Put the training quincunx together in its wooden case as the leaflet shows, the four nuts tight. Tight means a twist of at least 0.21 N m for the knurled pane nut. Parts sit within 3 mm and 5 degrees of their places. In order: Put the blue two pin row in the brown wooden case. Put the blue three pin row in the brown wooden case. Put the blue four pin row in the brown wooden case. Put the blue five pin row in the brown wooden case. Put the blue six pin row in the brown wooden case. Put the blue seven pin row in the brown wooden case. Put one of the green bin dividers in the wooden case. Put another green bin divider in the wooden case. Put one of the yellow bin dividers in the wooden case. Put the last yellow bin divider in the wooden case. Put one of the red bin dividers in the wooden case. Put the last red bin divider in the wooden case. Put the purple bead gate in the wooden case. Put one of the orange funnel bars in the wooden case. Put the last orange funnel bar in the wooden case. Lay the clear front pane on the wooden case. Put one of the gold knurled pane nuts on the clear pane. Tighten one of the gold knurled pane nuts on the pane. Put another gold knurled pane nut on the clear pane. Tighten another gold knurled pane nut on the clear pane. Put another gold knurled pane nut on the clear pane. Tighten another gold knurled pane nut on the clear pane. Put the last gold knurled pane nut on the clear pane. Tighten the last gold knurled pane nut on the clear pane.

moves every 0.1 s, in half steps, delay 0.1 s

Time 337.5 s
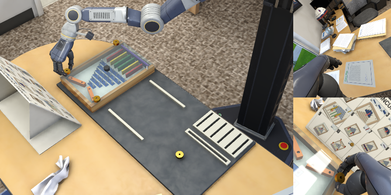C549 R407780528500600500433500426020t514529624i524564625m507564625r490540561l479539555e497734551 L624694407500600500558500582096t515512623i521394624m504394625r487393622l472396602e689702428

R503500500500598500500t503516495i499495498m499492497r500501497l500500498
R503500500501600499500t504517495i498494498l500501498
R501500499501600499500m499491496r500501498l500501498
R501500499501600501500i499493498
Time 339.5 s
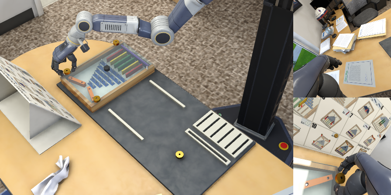C549 R407780528500600501409501459030t515525624i524570625m507569625r490540566l479539559e506744544 L624694407500600500558500582096t515512623i521394624m504394625r487393622l472396602e689703428

R501496501497416500500t500504500i500496500m500495500
R501496501497442500500t500504500i500496500m500495500
R503498500499468501500t500499500i500496500m499500500
R504498502500488500500i500496501m500501500
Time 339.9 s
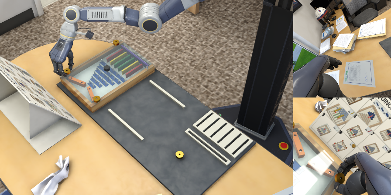C549 R407780528500600500442500418022t516528625i524565625m507565625r490540566l479539559e495733550 L624694407500600500558500582096t515512623i521394624m504394625r487393622l472396602e689703428

R503498503i500496500
Rt500504499i500499499m500498499
R501498501500502500500t500509498i499498498m500496498r500500498l500501499
R501498501500516500500t500509498i499497499m500495499r500500497l501500497
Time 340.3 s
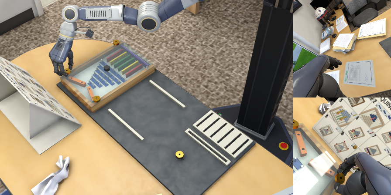C549 R407780528500600500446500416022t515527624i524564625m506565625r490540566l479539559e494731550 L624694407500600500558500582096t515512623i521394624m504394625r487393622l472396602e689703428

R501500501500536500500t500509498i499495499m500495499r500500497l501500497
R500500500500562500500t501511497m500494498r500500497l501500497
R500500500500584500500i499494498r500500497
R501500501500596500500t501513497i499494498m499493498r500500497l500500498
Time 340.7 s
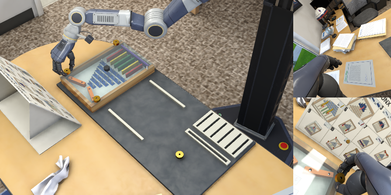C549 R407780528501600500420501440020t515529624i524563625m507565625r490540562l479539556e500738548 L624694407500600500558500582096t515512623i521394624m504394625r487393622l472396602e689702428

R501500501500600500500t501515496i499493498m499493497r500500497l500500498
R500500500500600500500t501516495m499492497l500500498
R500500500500598500500r500501497l500501498
R501500501500600500500t502516495
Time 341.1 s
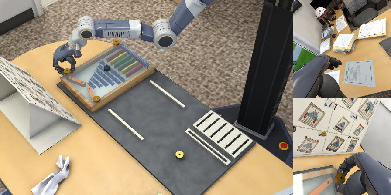C549 R407780528500600499401500511019t515529624i524563625m506564625r491540559l479539553e508746541 L624694407500600500558500582096t515512623i521394624m504394625r487393622l472396602e689702428

R500500503501606499500l500501499
R500500503501608499500t502513497i499494498m500493498
R501498501501588499500t500505499i500498499m500498499
R501498501501558499500t500499500i500501500m500501500r500500501
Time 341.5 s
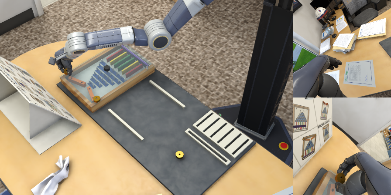C549 R407780528500600499437500577019t515529624i524562625m506564625r491541557l479541552e501738530 L624694407500600500558500582096t515512623i521394624m504394625r487393622l472396602e689702428

R503498503500514500500t500498500i500502500m500502500
R503498503500472500500t501498500i500504500m500503500
R503500503499434499500t500497500i500505500m500504500
R501500501500406500500t500495500i500506500m500504500r500500502l500499502
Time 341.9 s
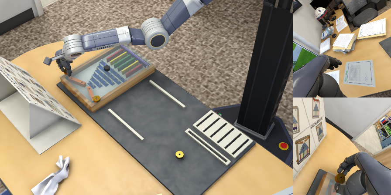C549 R407780528500600500442500581024t515527624i524565625m506567625r491541558l479541552e499734529 L624694407500600500558500582096t515512623i521394624m504394625r487393622l472396602e689703428

R503498503500396500500t500496500m500503500r500500504l500499505e542550556
R503498503500398500500l500499505
R501500501499400501500l500500503
R500500500497400500500r499500502l500500502
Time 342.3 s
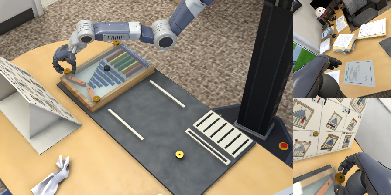C549 R407780528501600501402501520033t515522624i524571625m506571625r491541561l479539556e507745539 L624694407500600500558500582096t515512623i521394624m504394625r487393622l472396602e689702428

R501498501497402500500t500505500i500496500m500495500r499499504l500500503
R500496503499402501500e461464546
R500498503499402501500t500505500i500496500m500495500
R501496504497420500500t500504500i500496500m500495500
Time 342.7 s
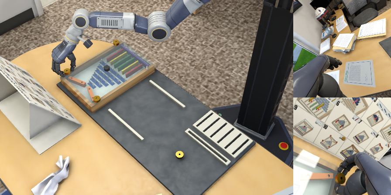C549 R407780528500600501420501440026t515526624i524567625m506567625r490540566l478539560e503741548 L624694407500600500558500582096t515512623i521394624m504394625r487393622l472396602e689703428

R501496501497446500500t500499500i500496500m500495500l501500500
R501496501497470500500i500496500m500498500
Rt500504499i499500500
Rt501511498i499497499m500496498r500501498l500500498
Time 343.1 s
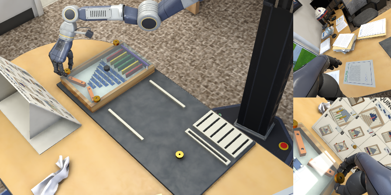C549 R407780528500600500447500415023t515526624i524564625m506563626r490540566l479539560e494731551 L624694407500600500558500582096t515512623i521394624m504394625r487393622l472396602e689703428

R504498502t502517496i498494498m500493497r500500497
Rt502516495i499492497m500492496l501500497
Rt502516495i499490497m500491496r500500497
R501498499500508500500r500500497l501501498
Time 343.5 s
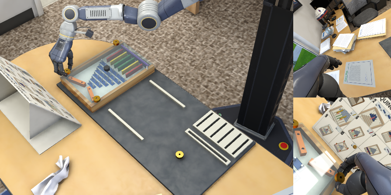C549 R407780528500600500446500416019t515530624i524565625m506563625r490540563l479539557e494731551 L624694407500600500558500582096t515512623i521394624m504394625r487393622l472396602e689702428

R503498497500528500500l500500498
R504496496500552500500i498492498r500500497l500500498e540552481
R503498497500578500500e550560460
R503498497500596500500r500501497l500501498
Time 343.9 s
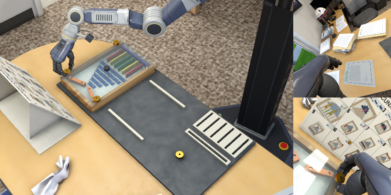C549 R407780528501600500424500435019t513529624i524564625m506563625r490540560l479540555e499737550 L624694407500600500558500582096t515512623i521394624m504394625r487393622l472396602e689702428

R503498497500602500500
R501498499500602500500i499492498r500501498l500501498
R501498499501600501500
R501498499503598500500
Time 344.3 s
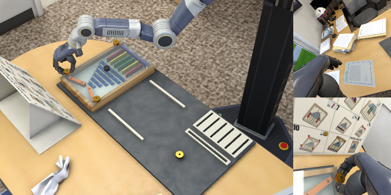C549 R407780528501600499400501505019t513529624i523564625m506563625r490541557l478541552e508745541 L624694407500600500558500582096t515512623i521394624m504394625r487393622l472396602e689702428

R500498497501602499500t505516496r500501499l500501499
R500498497500606500500
R501498499501594501500t502508498i499496499m500496499
R501498499503570500500t499500500i500501500m500500501r500499501l500499501
